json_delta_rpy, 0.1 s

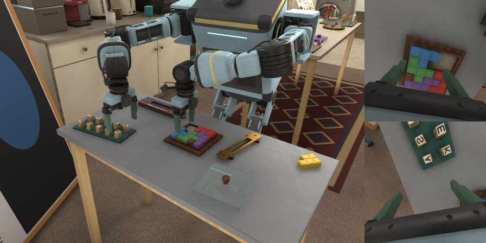R 591 -202 106, 0 -1 -100, -100 10 0, 110. L 429 -32 75, 0 0 -100, -100 5 0, 84. Base. Camera 1265 483 629, -74 -47 -49, -54 84 0

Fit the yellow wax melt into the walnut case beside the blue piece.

{"left": {"position": {"x": -6.0, "y": 25.5, "z": 0.6}, "rotation": {"roll": -0.1, "pitch": -0.1, "yaw": 2.7}, "grip": 0.72}}
